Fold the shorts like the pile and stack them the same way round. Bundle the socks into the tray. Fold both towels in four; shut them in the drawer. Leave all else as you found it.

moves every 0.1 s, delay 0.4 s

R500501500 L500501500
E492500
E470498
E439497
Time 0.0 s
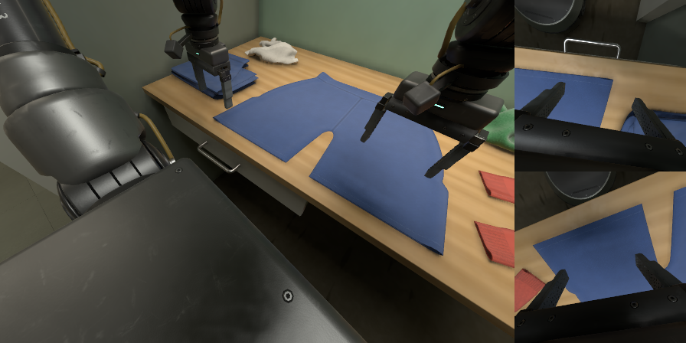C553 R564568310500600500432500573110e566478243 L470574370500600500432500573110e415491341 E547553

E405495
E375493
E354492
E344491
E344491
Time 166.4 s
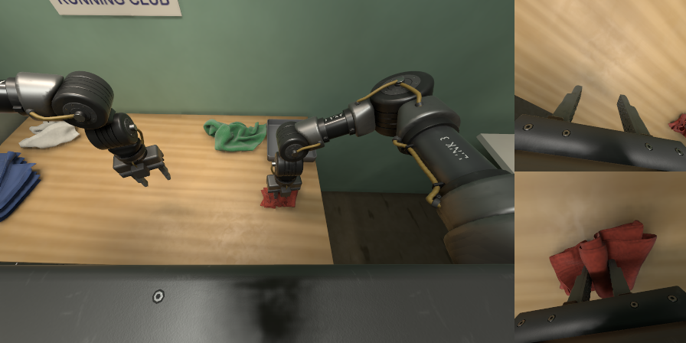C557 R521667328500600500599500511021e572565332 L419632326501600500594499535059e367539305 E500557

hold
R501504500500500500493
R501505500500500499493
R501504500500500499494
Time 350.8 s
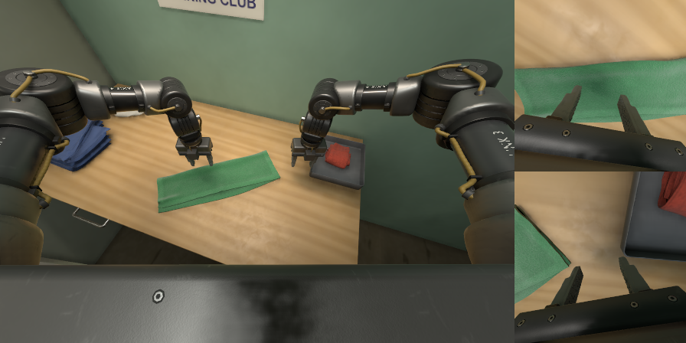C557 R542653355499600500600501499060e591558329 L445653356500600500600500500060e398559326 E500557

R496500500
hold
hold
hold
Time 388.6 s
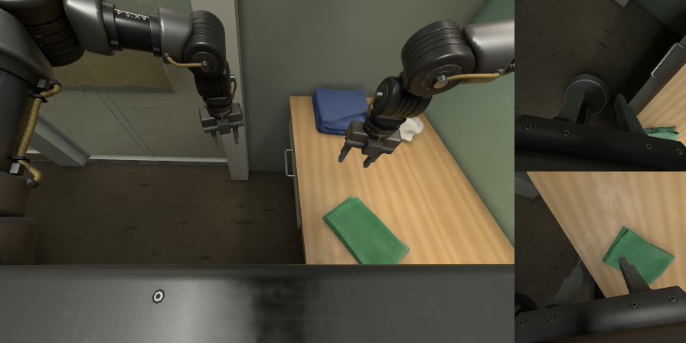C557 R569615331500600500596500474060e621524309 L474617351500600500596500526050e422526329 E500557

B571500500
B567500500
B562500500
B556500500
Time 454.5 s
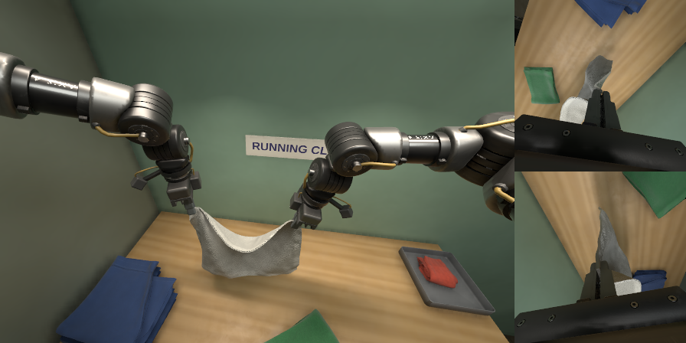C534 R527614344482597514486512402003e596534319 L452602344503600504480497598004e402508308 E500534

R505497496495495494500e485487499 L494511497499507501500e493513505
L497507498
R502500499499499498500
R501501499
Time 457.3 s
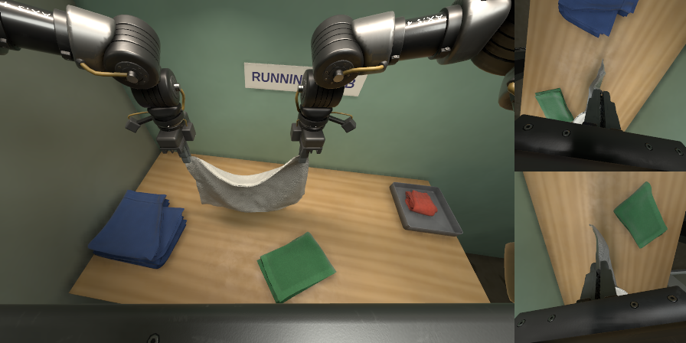C552 R532606344500600500500500400003e585517322 L447606344500600500500500600004e400509314 E500552

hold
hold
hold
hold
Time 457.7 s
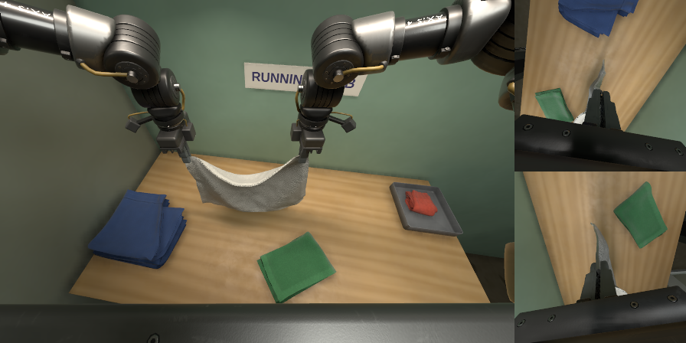C552 R532606344500600500500500400003e585517322 L447606344500600500500500600004e400509314 E500552

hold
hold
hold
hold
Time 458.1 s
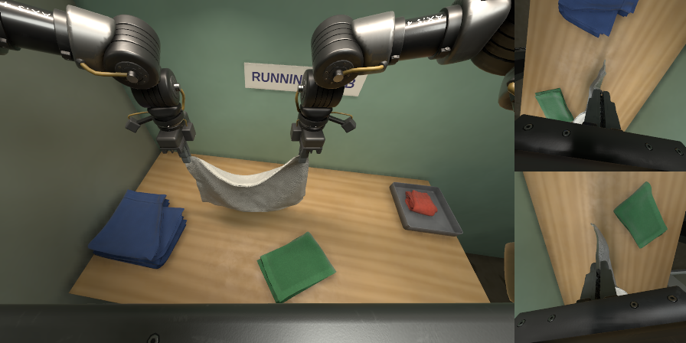C552 R532606344500600500500500400003e585517322 L447606344500600500500500600004e400509314 E500552

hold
R502501499 L498500499
R504501498 L496499498
R506501497 L493498497
R508500496 L492497496
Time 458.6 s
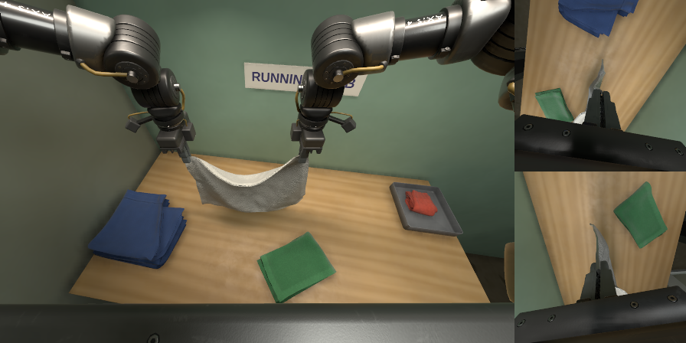C552 R532606344500600500500500400003e585517322 L447606344500600500500500600004e400509314 E500552

R509500496 L491496495
R509500495 L491496495
R508501496 L492497496
R506501497 L494499498
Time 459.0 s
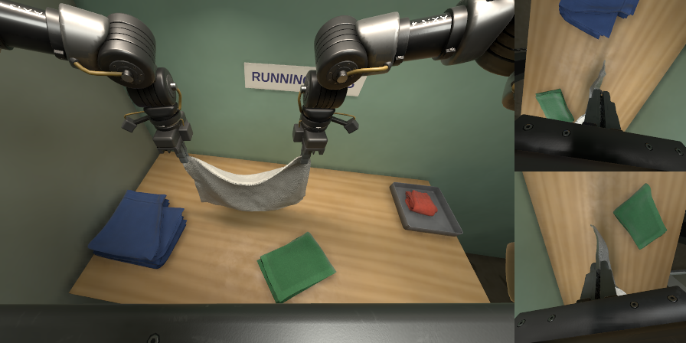C552 R534606343500600500500500400003e587517321 L445605343500600500500500600004e397509312 E500552

L496500499
hold
hold
hold
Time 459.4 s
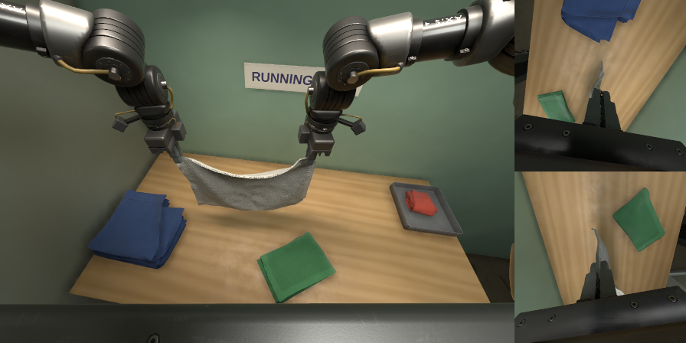C552 R537606341500600500500500400003e591517320 L442603342500600500500500600004e394508310 E500552

L501502499
R500507500e501505499 L501507499e501505500
R500516500e501514499 L500516500e501514499
R500524500e501522500 L500523500e500522500
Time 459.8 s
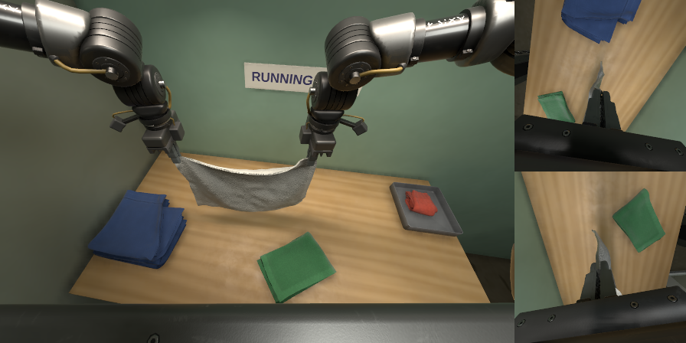C552 R537606341500600500500500400003e591517320 L441603341500600500500500600004e394508310 E500552

R500527500e501525501 L500527501e500525501
R500527500e501525501 L500527500e500525502
R500524500e501522500 L499524500e500523500
R500516500e501517498 L500516499e500518497
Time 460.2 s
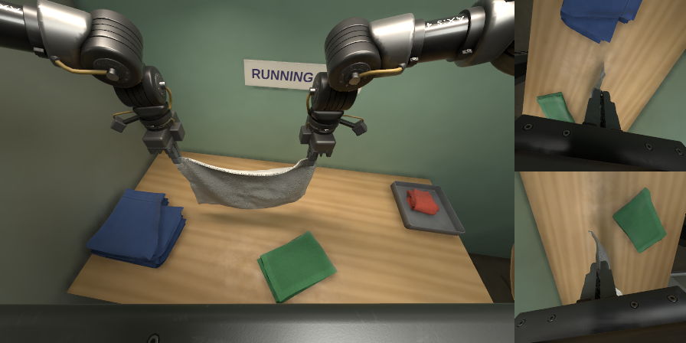C552 R537606341500600500500500400003e591517320 L441603342500600500500500600004e394508311 E500552

R500507499 L500507499
hold
hold
hold
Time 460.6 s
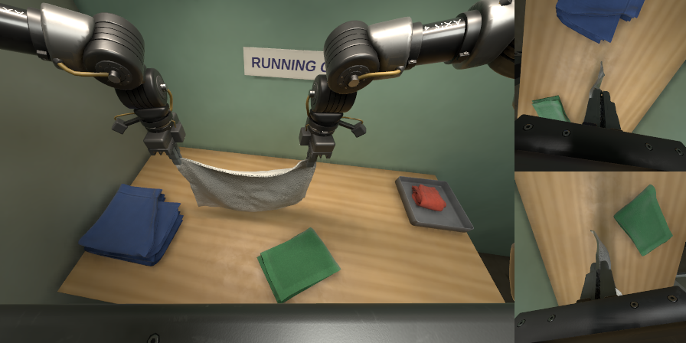C552 R537606341500600500500500400003e591517320 L441604341500600500500500600004e394508310 E500552

hold
hold
L500501500
hold
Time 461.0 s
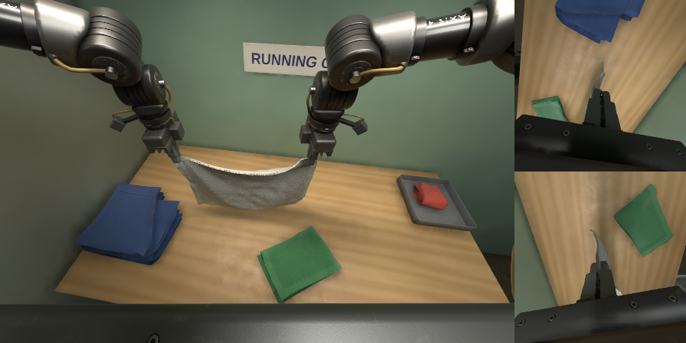C552 R537606341500600500500500400003e591517320 L441603341500600500500500600004e394507310 E500552

hold
hold
hold
hold
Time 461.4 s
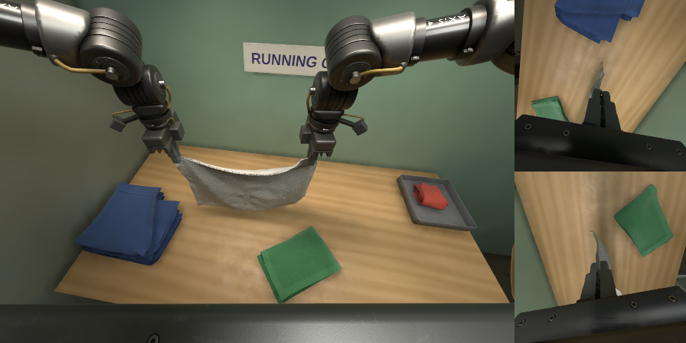C552 R537606341500600500500500400003e591517320 L441603341500600500500500600004e394507310 E500552

hold
hold
hold
hold
hold
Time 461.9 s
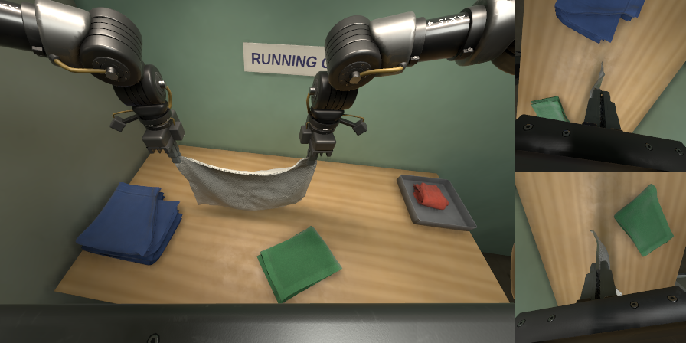C552 R537606341500600500500500400003e591517320 L441603341500600500500500600004e394507310 E500552

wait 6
R502505497 L499504497
R503509494 L498508494500501500500
R504515492500500501500 L497512493
R504518494 L497515494
R503519499 L498517499
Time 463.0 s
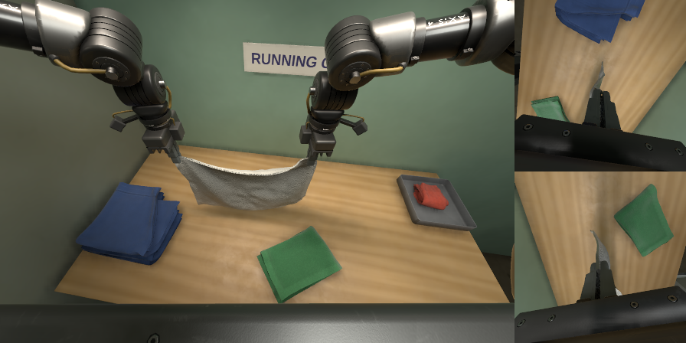C552 R537606341500600500500500400003e591517320 L441603341500600500500500600004e394508310 E500552

R501518506 L499518506
R500517512 L499517513e502516510
R500516517 L500516517501500500500e502519511
R500514519502500500500 L500514518502500500500e503518510
